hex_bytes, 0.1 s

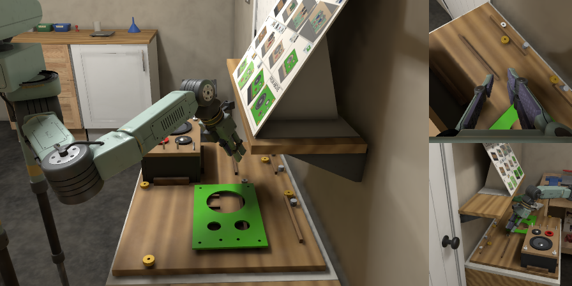R 60 487 946, 42 85 32, 76 -13 -64, 28. Base. Camera 590, 0 44 90, 100 0 0

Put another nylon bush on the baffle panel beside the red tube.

79D87A86F84F8137A2C4E800800800
